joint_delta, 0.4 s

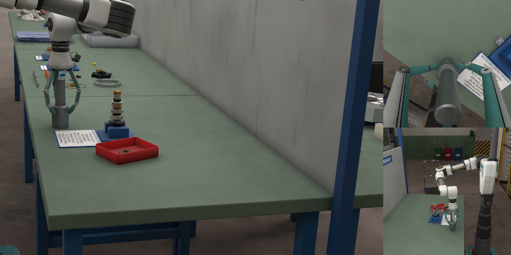R joints 77 3 -101 101 -105 81 4, 302 150 61, 0 0 -100, 10 -99 0, 47, tips 0 -29 198, 26 16 199, -26 15 199. Torso joints 418. Base. Camera -57 -1966 610, 36 89 -27, 93 -36 5

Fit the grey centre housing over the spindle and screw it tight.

R538501525525539523433485t500544482i446468470m553469471 B500500500
